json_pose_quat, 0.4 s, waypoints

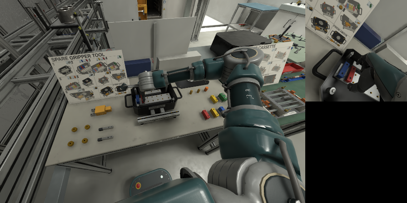R 551 -88 940, 0 2 -100, 100 -8 0, 46, tips 15 5 124, 15 88 125, 6 44 71, -10 41 61, -21 39 57. Base. Head -17 52. Camera 126 -25 1423, 59 -18 -79, -29 -96 0
{"arm": {"position": [0.551, -0.088, 0.940], "rotation": [0.005, -0.733, -0.680, -0.006], "gripper": 0.046, "thumb": [0.015, 0.005, 0.124], "index": [0.015, 0.088, 0.125], "middle": [0.006, 0.044, 0.071], "ring": [-0.010, 0.041, 0.061], "little": [-0.021, 0.039, 0.057]}, "base": [0.000, 0.000, 0.000], "head": [-0.295, 0.908]}

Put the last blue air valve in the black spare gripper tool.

{"arm": {"position": [0.520, -0.153, 0.985], "gripper": 0.048, "thumb": [0.015, 0.003, 0.125], "index": [0.015, 0.090, 0.126], "middle": [0.006, 0.044, 0.073], "ring": [-0.010, 0.039, 0.065], "little": [-0.021, 0.039, 0.059]}}
